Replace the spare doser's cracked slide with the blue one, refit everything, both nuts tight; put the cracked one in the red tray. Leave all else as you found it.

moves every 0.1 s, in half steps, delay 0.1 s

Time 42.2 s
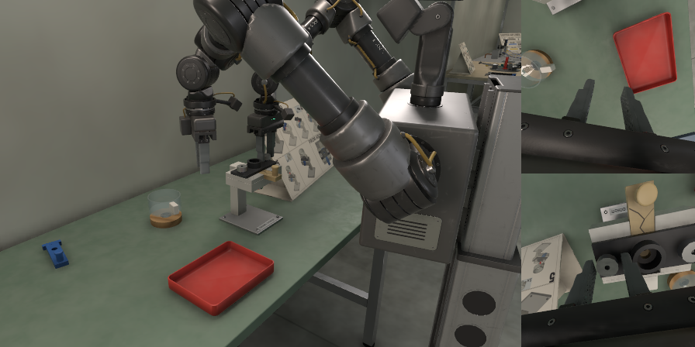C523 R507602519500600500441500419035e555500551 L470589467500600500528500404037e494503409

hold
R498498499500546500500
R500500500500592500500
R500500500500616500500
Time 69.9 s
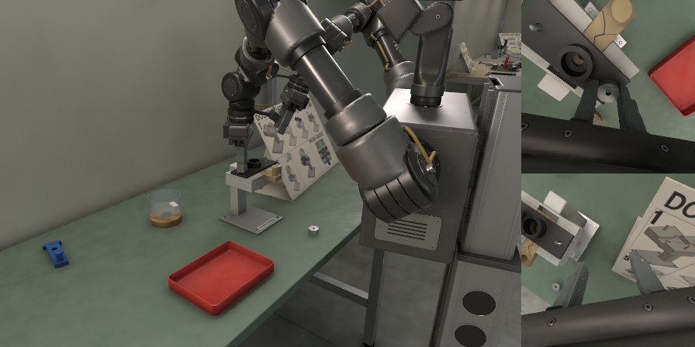C523 R517588543461592495488500599056e588505587 L491602499500600500487500401025e506502441

hold
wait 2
L500500500500454500500
L500500500500408500500
L500500500500384500500
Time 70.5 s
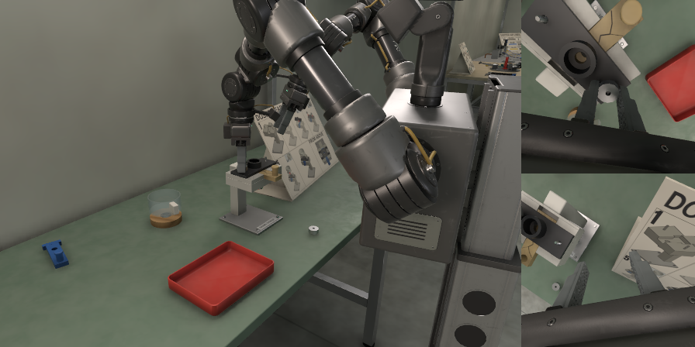C523 R517588543461592495488500599056e588505587 L491602499500600500507500400025e506502441

L500500500500380500500
L502500501500380500500e478516495
L502500501502382501500
L502500501502382501500
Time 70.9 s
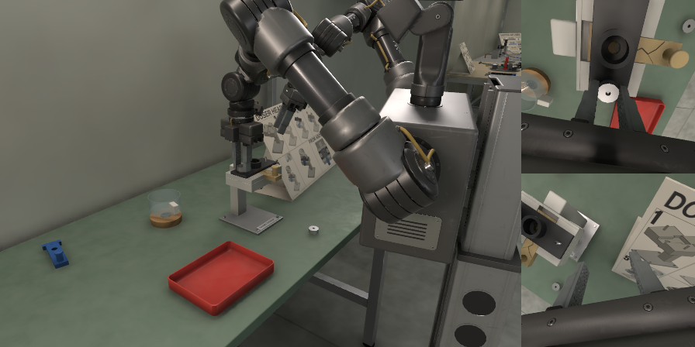C523 R517588543461592495488500599056e588505587 L491602499500600500579500439025e501505439

L502500501502382501500
L500500500502380501500
L500500500502380501500e481518497
L500500500502382501500
